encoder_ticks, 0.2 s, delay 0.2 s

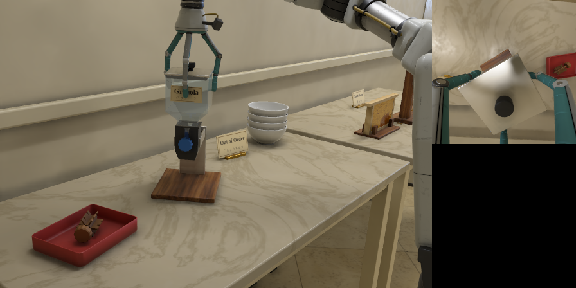R joints 120 38 -102 77 107 -96 -18, 698 -277 289, 1 1 -100, 56 83 1, 116, tips 0 -67 199, 50 30 200, -58 34 199. Torso joints 266. Base. Camera -4 729 526, 50 -81 -30, -85 -53 4
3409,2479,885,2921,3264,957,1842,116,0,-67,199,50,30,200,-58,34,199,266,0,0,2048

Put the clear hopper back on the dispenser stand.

3412,2476,887,2915,3267,949,1841,121,0,-70,199,53,31,200,-61,35,199,266,0,0,2048
